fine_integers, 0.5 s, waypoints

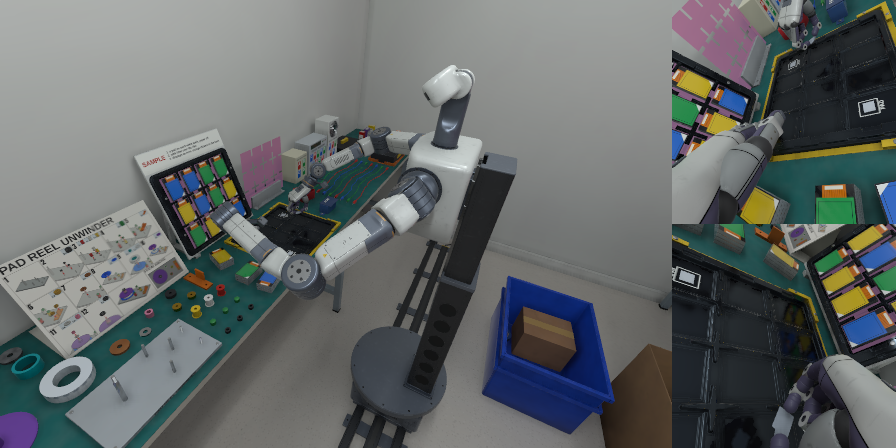R 630 -100 47, 0 1 -100, 52 85 1, 11, tips 18 28 106, 17 65 108, 6 44 70, -10 40 62, -22 39 56. L 595 306 130, 0 0 -100, -50 86 0, 28, tips 55 -104 74, 26 -140 101, 4 -154 102, -18 -145 97, -40 -124 84. Base. Camera -67 985 854, 35 -76 -55, -89 -45 6
63004,-9969,4678,8523,30233,177,1114,1750,2820,10640,1750,6486,10763,650,4383,6980,-960,4008,6193,-2155,3926,5619,59465,30603,13001,-8201,30320,-40,2822,5519,-10382,7429,2607,-14050,10074,382,-15359,10170,-1775,-14453,9712,-4024,-12437,8364,0,0,0

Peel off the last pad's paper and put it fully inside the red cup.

68630,-21895,5349,12643,28770,71,886,1749,2967,10549,1760,6252,10674,647,4380,7036,-967,4016,6247,-2133,3926,5673,59471,30611,12983,-8200,30324,-30,2832,5525,-10375,7437,2633,-14341,9693,385,-15356,10175,-1785,-14472,9788,-4057,-12417,8440,-1,-1,0
